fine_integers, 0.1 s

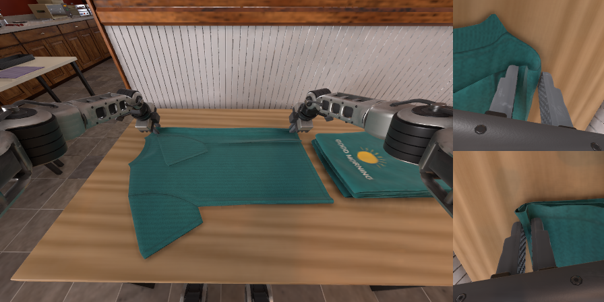R 692 -299 828, 44 0 -90, -90 0 -44, 9. L 692 317 828, 44 0 -90, 90 -1 44, 24. Base. Head 0 45. Camera 121 0 1255, 71 0 -71, 0 -100 0
69197,-29930,82762,-19743,19652,-4475,870,69202,31708,82835,19750,19630,4603,2400,0,0,0,7,7853

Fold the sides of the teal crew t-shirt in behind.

69296,-29930,82862,-19744,19648,-4488,4012,69202,31609,82935,19753,19631,4598,4053,-22,0,0,7,7860
